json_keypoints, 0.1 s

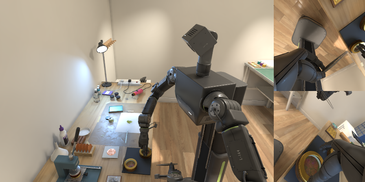R 310 -121 814, 0 -1 -100, 33 95 0, 81, tips 13 -10 103, 20 90 104, 6 90 105, -8 34 55, -18 33 50. L 236 119 911, -34 -94 0, 16 -6 99, 2, tips 12 -32 105, 20 -47 105, 5 -46 105, -8 -34 52, -18 -33 47. Base. Camera 549 702 1693, -20 -87 -46, -97 24 -3
{"right": {"points": [309.9, -120.2, 934.1, 294.1, -168.4, 814.3, 326.9, -73.3, 813.9], "thumb": [13.0, -10.5, 103.3], "index": [19.8, 89.6, 103.8], "middle": [5.6, 89.6, 105.0], "ring": [-8.4, 33.9, 55.2], "little": [-18.0, 32.9, 49.7]}, "left": {"points": [277.4, 232.2, 911.4, 238.2, 118.7, 921.7, 234.6, 120.1, 900.1], "thumb": [12.1, -32.1, 104.6], "index": [19.8, -47.1, 105.4], "middle": [5.0, -46.2, 105.1], "ring": [-8.1, -34.3, 51.9], "little": [-17.5, -33.2, 47.1]}, "base": [0.0, 0.0, 0.000]}

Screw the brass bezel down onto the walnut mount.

{"right": {"points": [312.2, -122.9, 934.6, 320.1, -172.1, 814.4, 304.3, -72.8, 814.8], "thumb": [13.2, -11.1, 102.8], "index": [19.8, 90.0, 103.9], "ring": [-8.4, 34.1, 54.9], "little": [-17.8, 32.9, 49.8]}, "left": {"points": [277.0, 232.2, 911.5, 237.6, 118.8, 920.8, 234.4, 120.1, 901.1], "thumb": [12.6, -36.2, 103.5], "index": [19.3, -44.8, 104.6], "middle": [4.9, -44.0, 104.2], "ring": [-8.2, -34.4, 51.7], "little": [-17.8, -33.2, 47.4]}, "base": [0.0, -0.1, 0.000]}
